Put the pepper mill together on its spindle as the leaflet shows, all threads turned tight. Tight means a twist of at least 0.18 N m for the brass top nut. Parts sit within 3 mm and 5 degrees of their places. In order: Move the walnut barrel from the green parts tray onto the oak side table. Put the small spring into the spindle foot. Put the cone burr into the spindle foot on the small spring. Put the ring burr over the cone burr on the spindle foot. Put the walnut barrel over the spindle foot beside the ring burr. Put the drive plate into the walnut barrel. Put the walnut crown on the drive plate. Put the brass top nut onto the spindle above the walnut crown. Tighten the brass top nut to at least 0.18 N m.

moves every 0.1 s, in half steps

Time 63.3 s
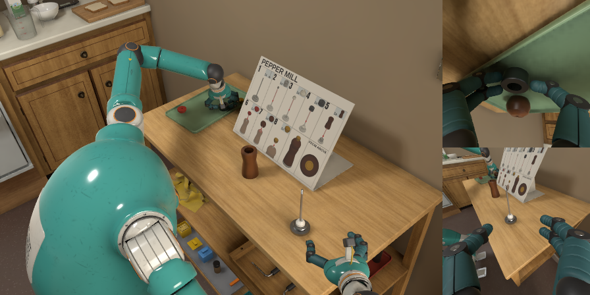C539 R548698401494537593600500507079t500451646i512548647m488548647e495724336 L481735608505590543401510490042t500530630i512471631m488471631e409657579

Lt500494498i500505498m500505498
Lt500491497i500508498m500508498
Lm500507498
Li500506499
Lt500495498m500503499
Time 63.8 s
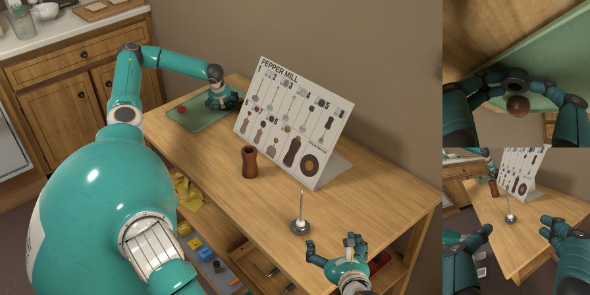C539 R548698401494537593600500507079t500451646i512548647m488548647e495724336 L481735608505590543401510490033t500525629i512474630m488477629e409657579

Lt500495499
Lt500497499i500504499m500502500
L500492497
L498478493
L492464474t500495499i500506499m500503500
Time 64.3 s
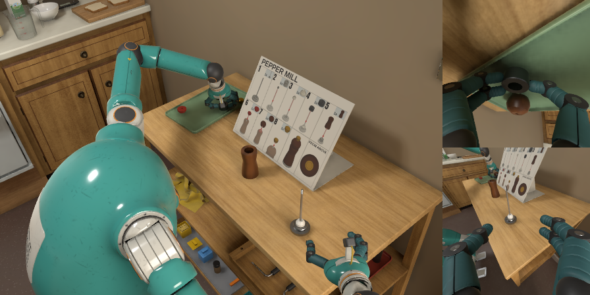C539 R548698401494537593600500507079t500451646i512548647m488548647e495724336 L481733607505590543401510490033t500526629i512474630m488477630e408657579

L487458443
L483456415500502500500t500494498i500506498m500503499
L482458394500506500500i500507497m500504498
L486462385499512502500t500493496
